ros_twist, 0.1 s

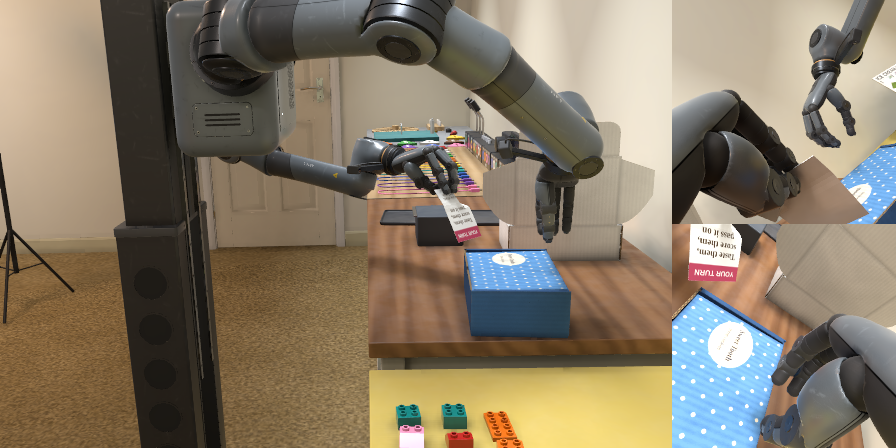R 573 -75 938, 0 0 -100, 20 98 0, 28, tips 17 25 123, 26 69 125, 6 69 124, -15 70 121. L 417 126 970, 54 -52 -66, -56 37 -74, 0, tips 17 -40 123, 24 -51 125, 6 -53 123, -12 -46 120. Base. Camera 297 -1220 1247, -7 97 -25, 100 6 -4

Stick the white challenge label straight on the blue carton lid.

right_twist: {linear: {x: 0.000, y: 0.000, z: 0.000}, angular: {x: 0.00, y: 0.00, z: 0.00}}
right_gripper: {position: 0.028}
right_thumb: {thumb_x: 0.000, thumb_y: 0.000, thumb_z: 0.000}
right_index: {index_x: 0.000, index_y: 0.000, index_z: 0.000}
right_middle: {middle_x: 0.000, middle_y: 0.000, middle_z: 0.000}
right_ring: {ring_x: 0.000, ring_y: 0.000, ring_z: 0.000}
left_twist: {linear: {x: 0.093, y: -0.212, z: -0.007}, angular: {x: 0.07, y: -0.08, z: 0.65}}
left_gripper: {position: 0.000}
left_thumb: {thumb_x: 0.000, thumb_y: 0.000, thumb_z: 0.000}
left_index: {index_x: 0.000, index_y: 0.000, index_z: 0.000}
left_middle: {middle_x: 0.000, middle_y: 0.000, middle_z: 0.000}
left_ring: {ring_x: 0.000, ring_y: 0.000, ring_z: 0.000}
cmd_vel: {linear: {x: 0.000, y: 0.000}, angular: {z: 0.00}}
